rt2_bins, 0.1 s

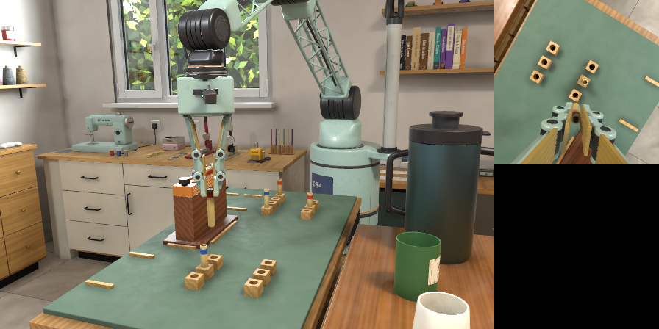R 901 437 210, 2 1 -100, 85 -53 1, 14. Base. Camera 1357 1271 453, -55 -81 -20, -83 56 -3

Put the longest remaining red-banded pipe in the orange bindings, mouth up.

0 124 116 141 128 128 128 244 128 128 128
